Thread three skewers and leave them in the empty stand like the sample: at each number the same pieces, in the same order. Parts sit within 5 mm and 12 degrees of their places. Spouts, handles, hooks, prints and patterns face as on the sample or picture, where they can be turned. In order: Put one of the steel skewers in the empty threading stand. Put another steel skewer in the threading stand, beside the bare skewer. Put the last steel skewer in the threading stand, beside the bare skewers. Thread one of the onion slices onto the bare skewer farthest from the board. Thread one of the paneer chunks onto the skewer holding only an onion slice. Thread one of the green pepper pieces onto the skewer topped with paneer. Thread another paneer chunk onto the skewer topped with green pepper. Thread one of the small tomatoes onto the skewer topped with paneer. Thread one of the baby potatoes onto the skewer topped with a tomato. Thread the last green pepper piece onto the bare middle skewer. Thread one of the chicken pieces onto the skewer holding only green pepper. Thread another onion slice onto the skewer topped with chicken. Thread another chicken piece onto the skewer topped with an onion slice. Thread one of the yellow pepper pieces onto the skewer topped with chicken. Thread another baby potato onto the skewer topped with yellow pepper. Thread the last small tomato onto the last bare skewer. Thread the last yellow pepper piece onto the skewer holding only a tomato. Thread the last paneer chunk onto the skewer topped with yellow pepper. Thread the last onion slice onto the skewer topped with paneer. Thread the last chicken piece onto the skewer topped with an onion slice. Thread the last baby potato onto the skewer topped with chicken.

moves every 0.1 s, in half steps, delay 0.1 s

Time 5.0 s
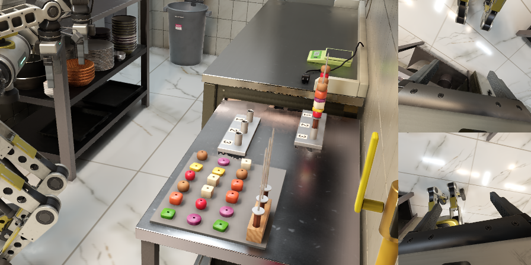C528 R392638590500600500510500401110e338599545 L401641652500600500490500599110e379600720

hold
B500500497
B500500491
B500500481
B500500471
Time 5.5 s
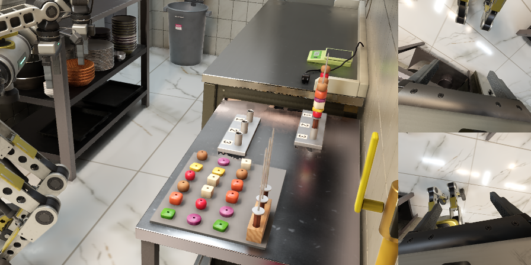C528 R391638589500600500509500400110e337599545 L401641651500600500491500600110e380600719

R499500499 B500500462
B500500454
L500500497 B500500446
B500500438
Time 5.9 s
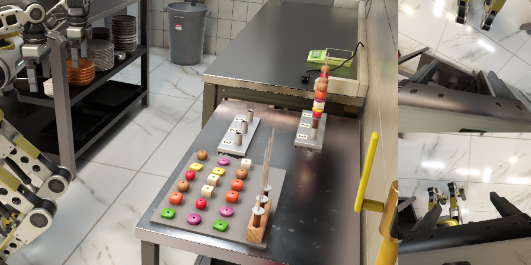C528 R383638580500600500497500400110e325599543 L400641641500600500503500600110e386600712

B500500432
R499500499 B500500427
B500500423
B500500420
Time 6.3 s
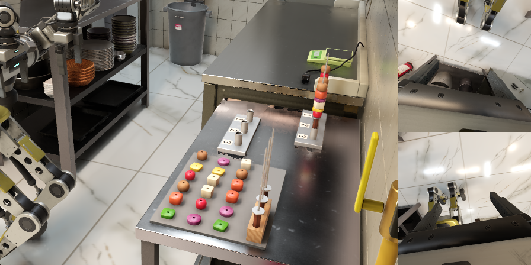C528 R365638568500600500476500403110e302599543 L395641623500600500524500597110e396600696

B500500418
B500500417
B500500417
B500500419
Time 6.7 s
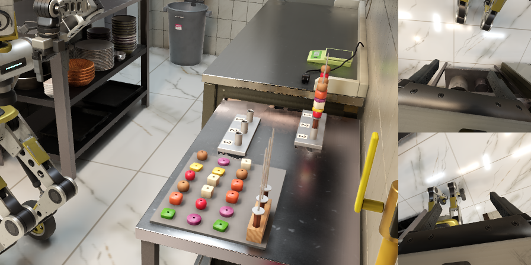C528 R343638558500600500453500412110e276599550 L385641605500600500547500588110e403600676

B500500422
B500500426
B500500431
B500500436
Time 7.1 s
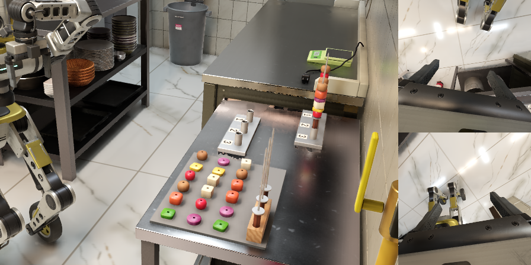C528 R320638554500600500434500425110e252599562 L371641591500600500566500575110e406600655

B500500443
B500500451
B500500459
R503500500 L501500501 B500500468
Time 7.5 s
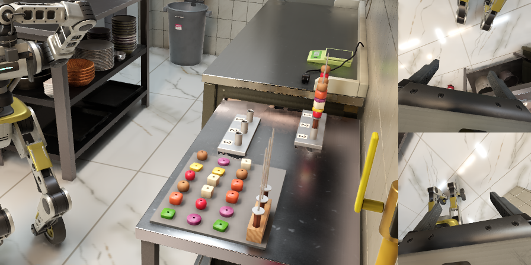C528 R303638555500600500423500436110e237599574 L360641582500600500577500564110e404600639

B500500477
B500500487
B501500496
B506500500
